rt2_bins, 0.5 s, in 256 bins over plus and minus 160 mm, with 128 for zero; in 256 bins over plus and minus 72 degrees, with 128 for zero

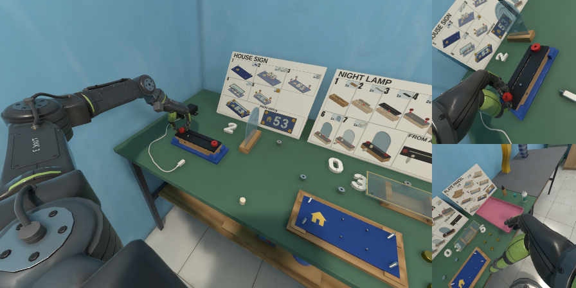R 323 -363 1107, 55 52 -65, 46 -84 -27, 96, tips 15 -12 123, 21 106 124, 4 106 125, -13 107 122, -28 104 102. L 480 551 849, 0 2 -100, -92 39 0, 17, tips 16 -29 123, 24 -61 125, 6 -59 125, -10 -42 57, -22 -41 51. Base. Head 39 41. Camera 86 53 1308, 59 47 -66, 63 -78 0

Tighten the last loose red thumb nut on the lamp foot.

0 129 128 128 128 128 128 0 128 128 128 128 128 128 128 128 128 128 128 128 128 128 128 129 127 128 128 128 72 249 128 134 129 129 124 129 128 124 130 128 127 127 128 127 127 128 128 128 128 128
